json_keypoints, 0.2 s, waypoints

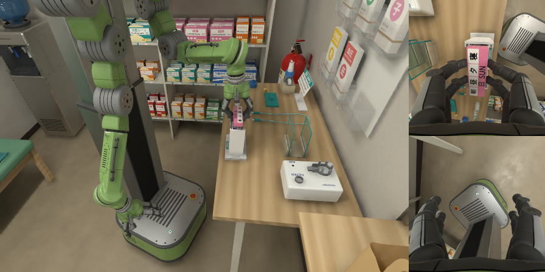R 160 -271 605, 17 23 -96, -58 -76 -29, 126, tips 18 -74 147, 18 74 147, -18 74 147, -18 -74 147. L 392 126 946, 10 4 -99, -93 -36 -11, 30, tips 18 24 146, 18 -23 146, -18 -23 146, -18 24 146. Base. Camera 637 -603 1508, -36 66 -66, 89 46 -3
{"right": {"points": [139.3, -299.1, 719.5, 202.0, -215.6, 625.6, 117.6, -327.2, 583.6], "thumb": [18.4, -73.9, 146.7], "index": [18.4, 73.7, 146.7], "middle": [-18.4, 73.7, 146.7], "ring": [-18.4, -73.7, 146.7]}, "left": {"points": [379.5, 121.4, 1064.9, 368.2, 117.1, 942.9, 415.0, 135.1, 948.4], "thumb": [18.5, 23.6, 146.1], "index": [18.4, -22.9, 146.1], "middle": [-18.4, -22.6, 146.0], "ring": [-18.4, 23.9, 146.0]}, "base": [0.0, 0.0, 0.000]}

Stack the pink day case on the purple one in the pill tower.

{"right": {"points": [139.9, -299.5, 719.4, 202.5, -215.9, 625.4, 118.1, -327.5, 583.4], "thumb": [18.4, -73.8, 146.7], "index": [18.4, 73.6, 146.7], "middle": [-18.4, 73.6, 146.7], "ring": [-18.4, -73.6, 146.7]}, "left": {"points": [379.7, 121.6, 1062.2, 374.8, 120.3, 941.0, 407.8, 133.0, 944.8], "thumb": [18.5, 7.7, 140.6], "index": [18.4, -0.5, 137.8], "middle": [-18.4, -0.3, 137.9], "ring": [-18.4, 1.7, 137.9]}}
